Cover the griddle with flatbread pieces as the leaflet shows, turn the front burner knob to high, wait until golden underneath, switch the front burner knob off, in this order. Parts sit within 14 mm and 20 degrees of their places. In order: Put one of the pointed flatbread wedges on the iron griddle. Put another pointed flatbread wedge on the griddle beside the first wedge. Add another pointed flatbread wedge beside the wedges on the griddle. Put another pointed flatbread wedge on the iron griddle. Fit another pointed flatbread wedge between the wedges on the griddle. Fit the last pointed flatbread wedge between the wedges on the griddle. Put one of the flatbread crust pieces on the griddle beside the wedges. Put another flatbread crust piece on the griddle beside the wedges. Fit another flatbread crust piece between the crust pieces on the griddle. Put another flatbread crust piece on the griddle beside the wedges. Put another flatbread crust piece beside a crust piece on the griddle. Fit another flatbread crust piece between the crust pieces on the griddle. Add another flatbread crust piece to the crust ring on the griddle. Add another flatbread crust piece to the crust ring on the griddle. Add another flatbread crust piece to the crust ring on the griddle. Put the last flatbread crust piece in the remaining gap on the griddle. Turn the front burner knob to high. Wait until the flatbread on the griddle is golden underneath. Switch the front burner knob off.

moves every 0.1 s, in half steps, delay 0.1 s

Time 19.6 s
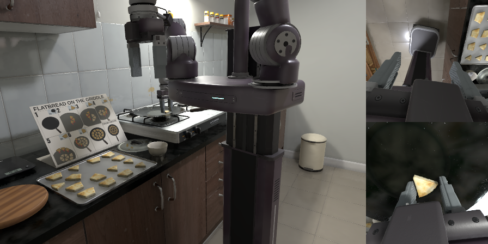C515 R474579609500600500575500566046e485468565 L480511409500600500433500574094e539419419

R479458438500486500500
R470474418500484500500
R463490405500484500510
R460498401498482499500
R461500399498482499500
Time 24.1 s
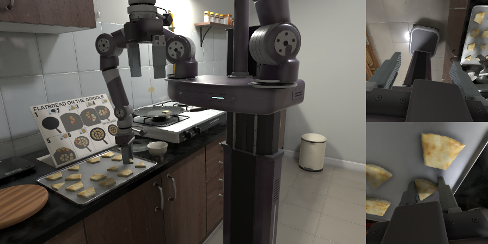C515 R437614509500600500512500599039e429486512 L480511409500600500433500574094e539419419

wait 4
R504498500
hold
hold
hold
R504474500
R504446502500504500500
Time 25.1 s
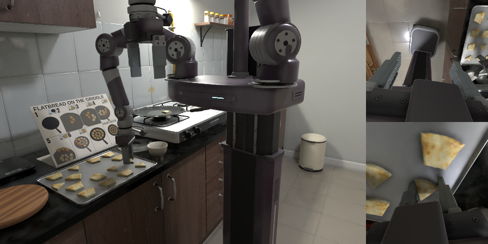C515 R437614510500600500511500599039e430486512 L480511409500600500433500574094e539419419

R504424509500516500500
R509412516498528499500
R513406523498534499500
R513404530501538498500
R516408541501538498500
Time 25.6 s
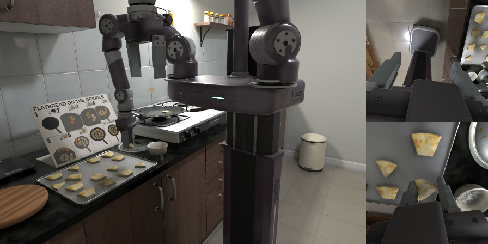C515 R439593513499600500529501596039e435466515 L480511409500600500433500574094e539419419

R520412552499538497500
R524428565499538497500
R529446577500538500500
R532466588500536500500
R534482596500538500500
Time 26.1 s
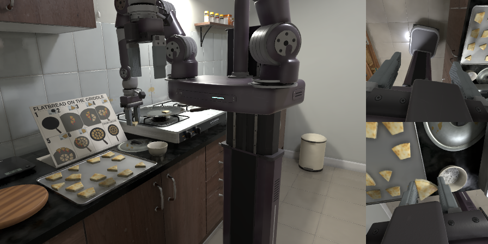C515 R444573528500600500561500579039e451446524 L480511409500600500433500574094e539419419

R533492598500538500500
R535498599500538500500
R536498597503538499500
R538498598503538499500
R536498597503536499500
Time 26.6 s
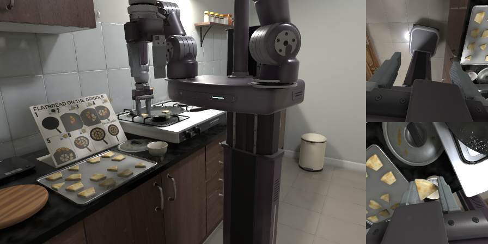C515 R452571554499600499585501553039e464446540 L480511409500600500433500574094e539419419

R536498597501536498500
R535498599501538498500
R535498599503538499500
R536498597503538499500
R535496599503538499500
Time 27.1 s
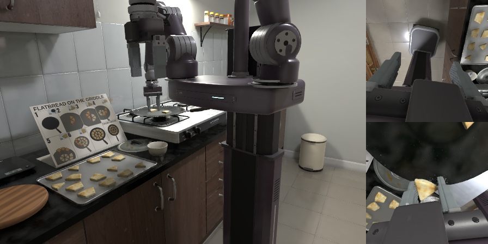C515 R461571581499600499598501521039e475451553 L480511409500600500433500574094e539419419

R535498599503538499500
R536500597503538499500
R535500594503536499500
R532500588501534498500
R525502571503524499500
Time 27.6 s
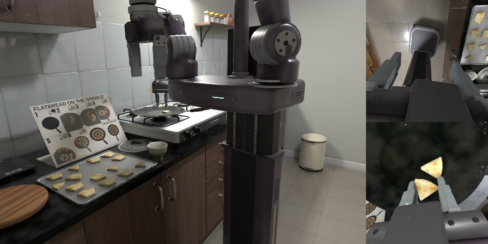C515 R469571607499600499599501486039e482461563 L480511409500600500433500574094e539419419

R519502553503514499500
R512500529
hold
hold
hold
